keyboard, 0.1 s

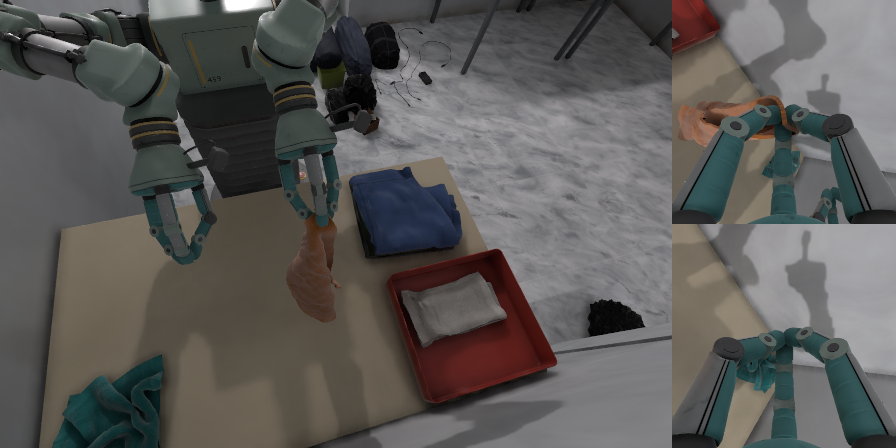R -190 450 170, 23 52 -82, -74 -45 -50, 0, tips 0 -7 145, 8 3 147, -6 4 148. L -2 431 224, 23 53 -82, 14 -85 -51, 1, tips 0 9 147, 6 -6 148, -7 -5 148. Base. Camera 897, 4 90 44, 100 -5 0

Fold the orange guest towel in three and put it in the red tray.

L> z36
